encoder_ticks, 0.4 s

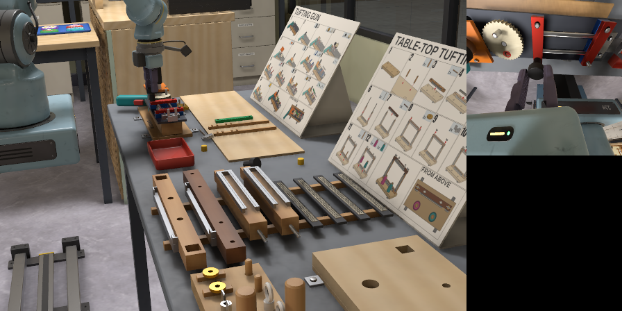R joints -69 45 -49 130 55 41 123, 389 198 859, 0 0 -100, 26 -96 0, 25. Torso joints 523. Base. Camera 177 -1373 1218, 24 91 -33, 96 -27 -4
1264,2559,1489,3531,2673,2519,3444,25,523,0,0,2048

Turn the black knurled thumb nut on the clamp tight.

1263,2559,1488,3530,2673,2519,3445,40,523,0,0,2048
